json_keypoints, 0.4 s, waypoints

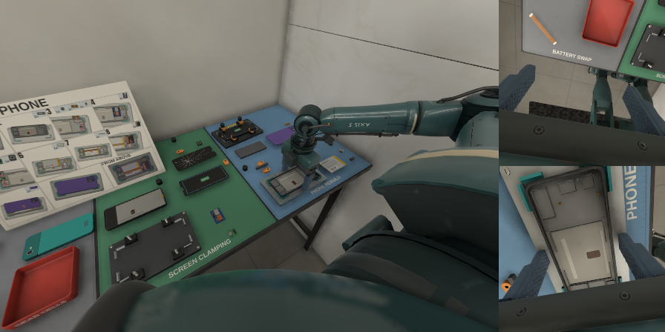R 368 -383 26, 0 -1 -100, -100 0 0, 87. L 356 326 273, 0 0 -100, 0 -100 0, 110. Base. Head -32 45. Camera 98 -43 482, 60 -37 -71, -53 -85 0
{"right": {"points": [368.5, -382.6, 145.8, 421.3, -383.5, 25.6, 314.5, -383.0, 26.1]}, "left": {"points": [355.6, 325.8, 392.5, 355.6, 260.8, 272.5, 355.6, 390.8, 272.5]}, "base": [0.0, 0.0, 0.000], "head": [-0.555, 0.784]}

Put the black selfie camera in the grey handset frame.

{"right": {"points": [368.3, -385.0, 154.4, 422.0, -385.7, 34.2, 313.5, -385.2, 34.6]}, "left": {"points": [355.6, 325.8, 392.8, 355.6, 260.8, 272.8, 355.6, 390.8, 272.7]}, "base": [-0.2, 0.1, 0.000], "head": [-0.552, 0.784]}
